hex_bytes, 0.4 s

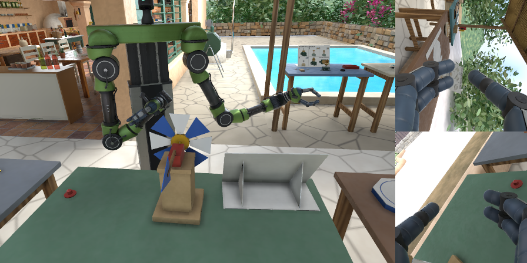R -306 446 1045, -68 29 -67, -48 52 71, 55, tips 0 -37 146, 12 36 147, -12 36 146. L 672 464 1349, 90 6 -44, 4 -100 -7, 17, tips 0 18 145, 12 -17 147, -12 -16 146. Base. Camera 797, -1 44 90, 100 2 0

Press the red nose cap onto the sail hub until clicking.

89287B9D15A584EACF8EB800800800800800800800800800800800800800800800DCA800800800800800800800800800800800800
